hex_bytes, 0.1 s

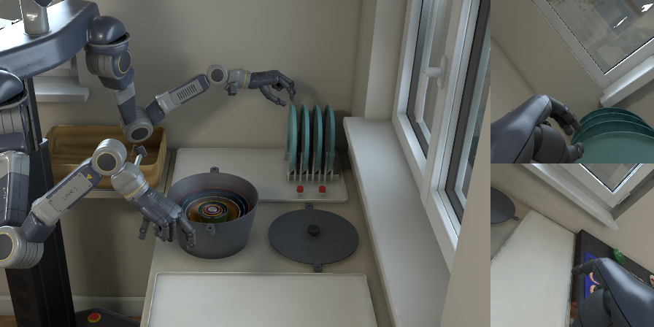R -171 950 1248, 0 100 0, 96 0 -26, 96, tips 15 -13 123, 24 106 124, 6 106 125, -10 40 66, -21 39 60. L 140 943 1972, 66 75 2, -75 66 -3, 18, tips 15 -30 124, 23 -63 126, 6 -63 125, -10 -40 66, -22 -39 59. Base. Camera 1206, 0 51 86, 100 -1 0

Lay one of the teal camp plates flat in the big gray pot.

800800800800800800000800800800800800800800800800800800800800800800800800800800800800D09800800800800800800800800800800800800800800800800800800
